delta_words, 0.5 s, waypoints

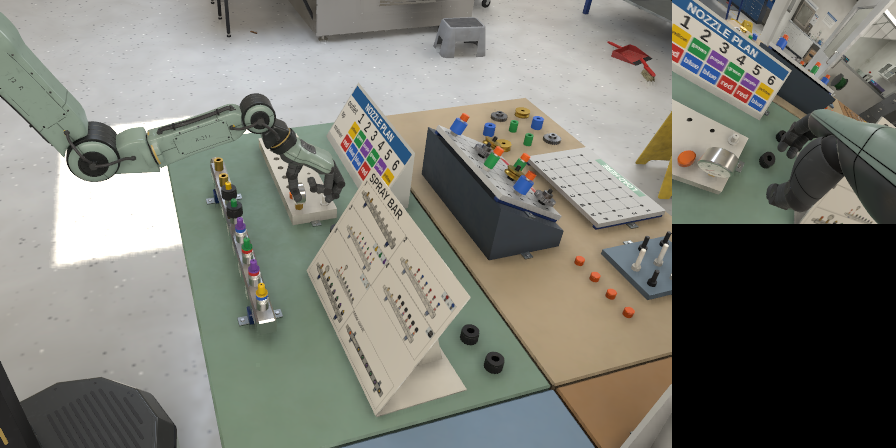R -29 846 1208, 0 100 -1, 99 0 14, 54, tips 19 20 148, 31 93 150, 8 93 150, -13 49 80. Base. Camera 977, 2 61 79, 100 -3 0

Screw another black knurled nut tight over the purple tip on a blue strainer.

R right 60 down 63 away 2 tipaway 1 ccw 27 open 1t500500500i500500500m500500499r500500500 B500500500
